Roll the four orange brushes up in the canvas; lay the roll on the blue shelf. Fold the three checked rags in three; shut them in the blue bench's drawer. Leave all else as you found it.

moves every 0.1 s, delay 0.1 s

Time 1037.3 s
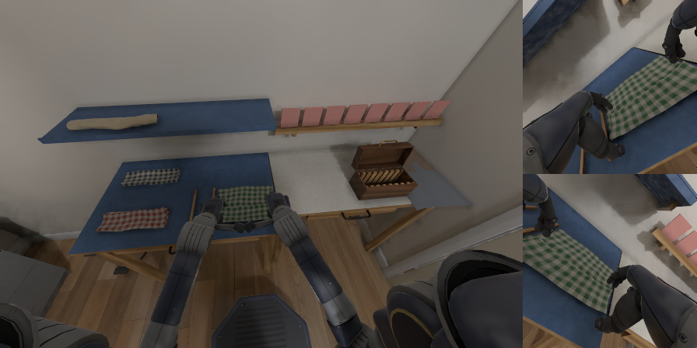C549 R508647332498598521487479597069t515505624i524589625m506589626r490540566l479539560e554631235 L461647327499598521506521402069t515495624i524411625m506411625r490460566l479461559e441631221 E494549

R501507481502500500500 L502507481502500500500
R501508485502500501500 L501508485502500500500
R501507488 L500508489
R501507492499500500500 L500507492499500500500
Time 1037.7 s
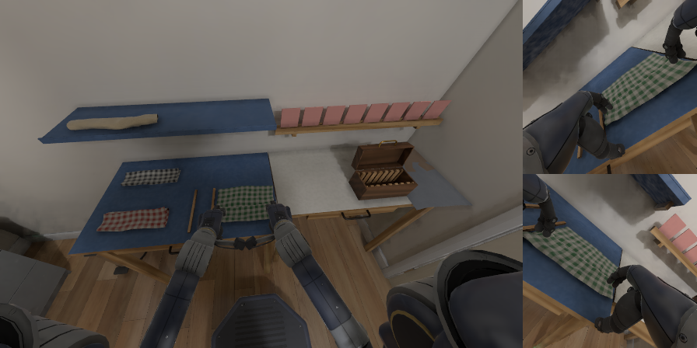C549 R509650325497597524487476596069t515505624i524589625m506589626r490540566l479539560e556629225 L461651320499597524506524403069t515495624i524411625m506411625r490460566l479461559e439627211 E494549

R500505496 L501505495
hold
hold
hold
R500500500t500492500i500508500m500508500 L499500501t500508500i500492500m500492500
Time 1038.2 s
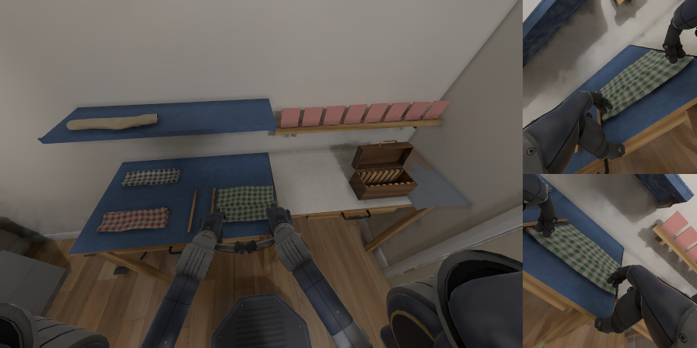C549 R509652324497597522487477597069t515505624i524589625m506589626r490540566l479539560e556628224 L461652319499597523506523403069t515495624i524411625m506411625r490460566l479461559e438627210 E494549

R500500502499500500500 L498500502499500500500
R500501503498500500500 L498501502498500500500
R500501503 L499501503i500499500
R500502503499500499500 L500502503499500500500
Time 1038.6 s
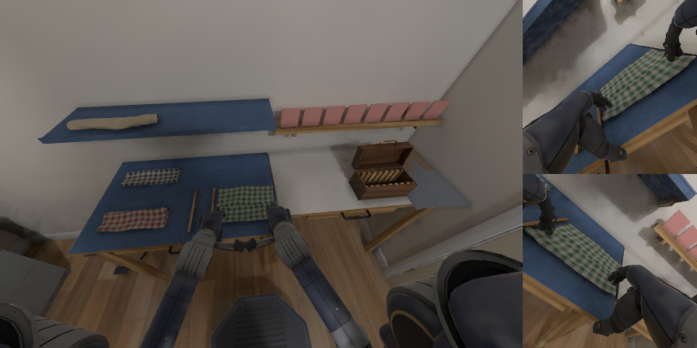C549 R508652325497598521487479597084t515497624i524597625m506596626r490540566l479539560e556629226 L461652320499598521506521402085t515503624i524403625m506404625r490460566l479461559e439628212 E494549

R500504502498500499500 L500503502498500500500
R500506501 L500505501
R500507500 L500508500
R500508499 L500508499
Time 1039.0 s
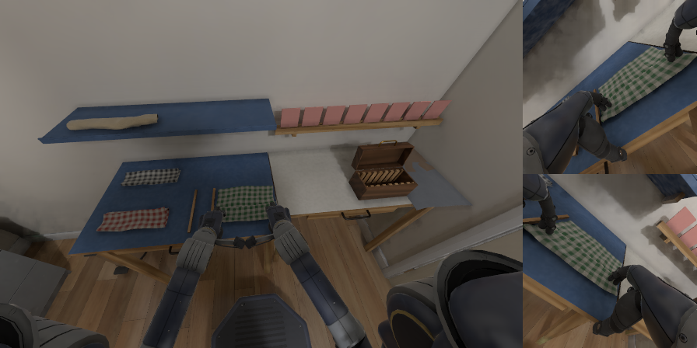C549 R509654326498598519487481597085t515497624i524597625m506597626r490540566l479539560e555630228 L461654321499598519506519402085t515504624i524403626m506403625r490460566l479461559e439628213 E494549

R500507499 L500507499
R500506499 L500506499
R500505499 L500505499
hold
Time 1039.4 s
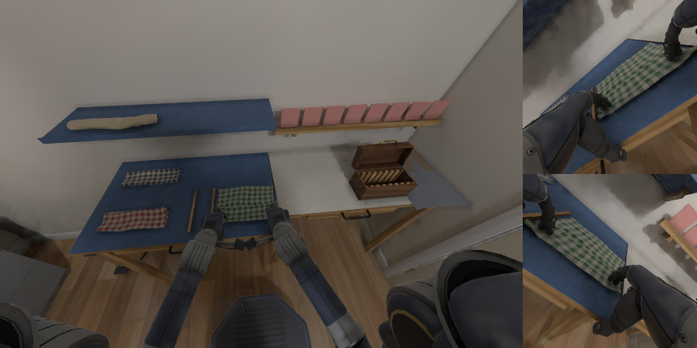C549 R508657326498598519487481597085t515497624i524597625m506597625r490540566l479539560e555629227 L461657321499598519506519402085t515504624i524403626m506403625r490460566l479461559e439628212 E494549

hold
hold
R502503498501500500500t500505500i500495500m500496500 L501503498500500500500t500496500i500504500m500505500
R502503496502500500500t500512500i500487500m500488500 L503503496501500500500t500488500i500512500m500513500
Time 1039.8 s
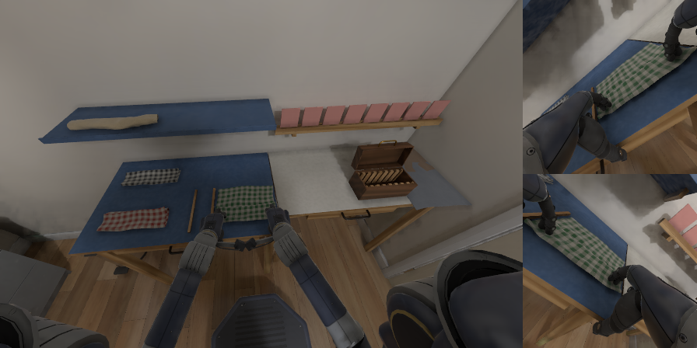C549 R508657326498598520487480597085t515497624i524597625m506597625r490540566l479539560e556629225 L461658321499598520506520402085t515503624i524403626m506403625r490460566l479461559e439628212 E494549

R502502495t500512500i500487500 L503503495501500500500
R501502495501500500500t500512500i500487500m500488500 L501503495501500500500t500489500i500512500m500513501
R501503495501500500500t500498500i500487500m500488500 L501504495501500500500t500502500i500512500m500512501
R500503495501500500500i500488500m500488500 L501504495501500500500i500512500m500500501
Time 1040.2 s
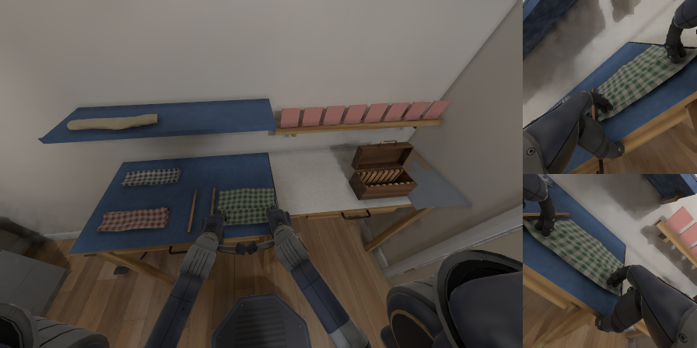C549 R509657325498597524487476596061t515509624i524583625m507587625r490540566l479539560e556627222 L461657320499597524506524403064t515493624i524416626m506412625r490460566l479461559e438626209 E494549

R500504495501500500500i500488500m500488500 L501504495500500500500i500512500m500498500
R501504495500500500500i500488500m500488500 L501504494500500500500i500509500
R501505494500500500500i500493500m500488500 L501504494501500500500t501495500i500502499m500504499r500500499
R501505494501500500500i499502499m499488500 L501505494501500500500t500497500i499501499m500504500r500501500e495497494
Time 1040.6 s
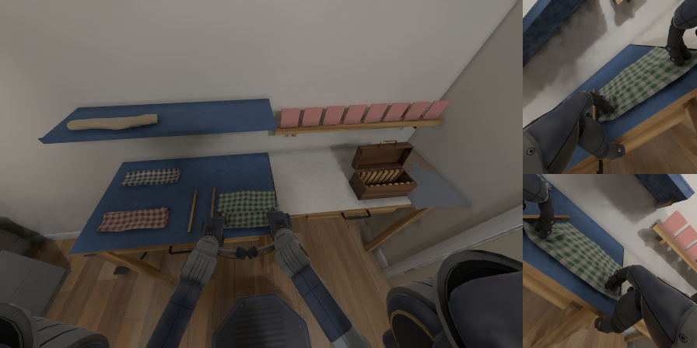C549 R509657324497596528487472595054t515504624i525572626m507574625r490540566l479539560e557626219 L462657319499596528506528404064t515497625i524422626m506412625r490460566l479461559e438625205 E494549

R500506494501500500500t500503500i499497499m499499500 L500504494501500501500t500490500m500511500
R500506494501500500500t500508500i499494499m499498499r500500499l500500499 L500503495502500501500t500488500i499500500m500512500
R501506494502501500500i500492500m500498499r500501500l499500500 L500503495502500500500t500489500m500512500
R501505494502501500500t500513500i500490500m500499500r500501500l500500501 L501504495502500500500t500489500i500499500m500499500r500499500
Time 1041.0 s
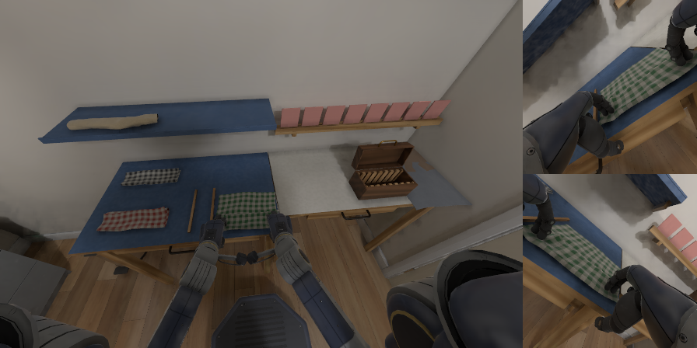C549 R509657322497595532487468594047t515509624i524570625m506573625r490540566l479539559e558624215 L462657317498595532506532405049t515485625i523421625m507420625r490460566l479461559e437623202 E494549

R501505494502500500500t500513500i500501500r500500501l500500501 L501504494503500501500t500490500
R501505494503500500500t500513500i500501499m500501500l501500500 L501504494503500501500t500490500
R501505494504500500500t500512500 L500502495504500500500t500489500
R501504494505500501500t500512500 L500501495505500500500t500497499i500504500m500505500r500500499
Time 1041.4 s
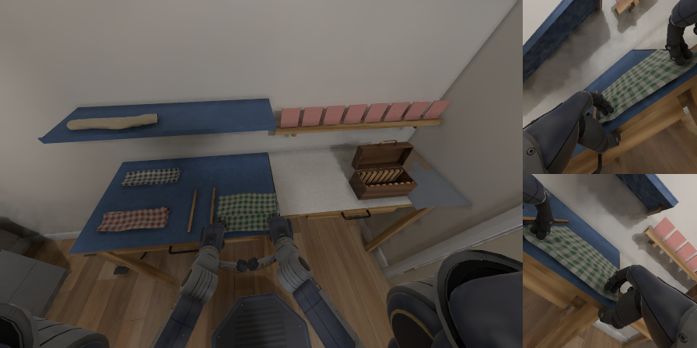C549 R509657321496593537488463592036t515522625i524572626m506574625r490540567l479539560e558622212 L462658316497593536506537407042t515475625i523420625m507417625r490460566l479461559e437621199 E494549

R501503495506500501500t500503499i499495500m500496500r500500499l500500499 L500501496506499501500t501492497i500507500m500509499r500500497l500499498
R501502495506500501500t500504498i499492499m500493499r500500497l500500498 L500501496507499501500t500496498m500507499l501500497
R501502495508500501500t500504498i499492499m500492499l500500497 L501501495509500501500r500500497l501500497
R500503494509500501500t500504499r500500497 L501501495509500501500t500498500i500502500m500503500r500500498l500499498
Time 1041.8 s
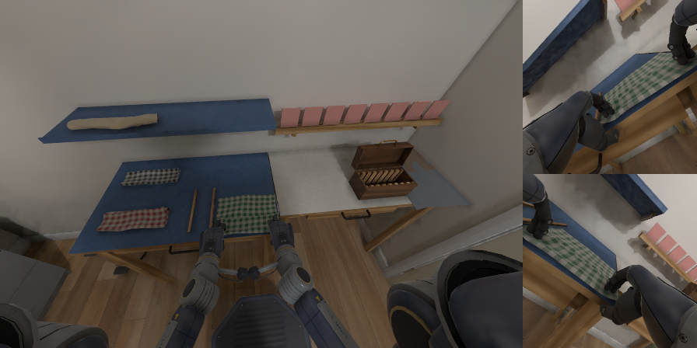C549 R510658319495588547488453587023t516531624i524567625m506570625r490540565l479539558e556617204 L462658314496588547506547412028t516469623i523426625m507424625r490460563l479461557e445616191 E494549

R500503494508500500500t500504499i500496499r500500497l500501498 L501501495508500500500t500497500i500502500r500499498e520489490
R500503495507500500500t500505499i500495499m500497499r500500497l500501498 L502502496507501500500t500496499i500503499m500503499r499499498l500499499e499495495
R500503496507500501500t500505499i499495499m500496499r500500497l501501498 L501502497507501501500t499503501i500502500m500502500r500500504l500501504e480500499
R500503496508500501500t499498502i500498501m500497501r500500505l500499504 L500502496509500501500t499502502i500510501m500510501r500501505
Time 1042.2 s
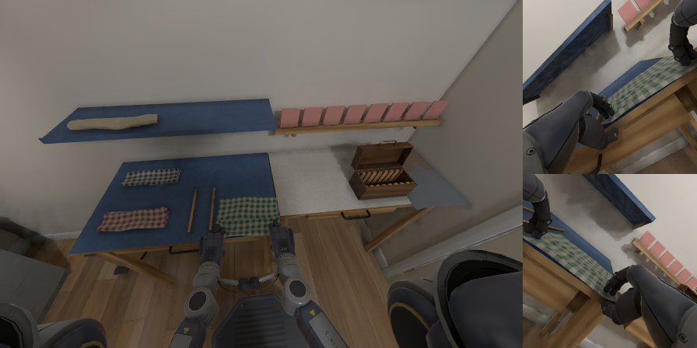C549 R510658317495582558489442581015t516536622i524565625m506566624r490540561l479540555e558616202 L462659312496582557505557418022t516465623i523429625m507427624r490459561l479460556e446613188 E494549

R501504495513500501500t499497502i500503501m500497501 L500501496514500501500i500510501m500510501
R500504494517500502500m500496501 L501502496517500502500t500498501i500506500m500512500
R500504495518500502500m500494500 L501504495518500502500t500498500i500507499m500507499
R500503497517500502500t501503499i500496499m500497498r500500499 L501504496517500502500t501495499i500506499m499503499
